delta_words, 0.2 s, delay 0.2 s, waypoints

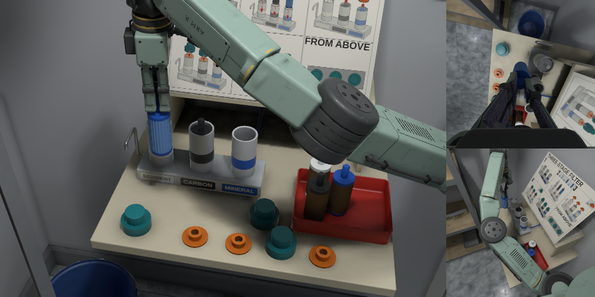R -110 541 772, -1 100 0, -2 0 100, 12. Base. Camera 791, 1 65 76, 100 -1 0

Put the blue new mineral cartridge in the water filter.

R right 91 up 34 away 25 cw 4 tipright 1 close 3 B500500500
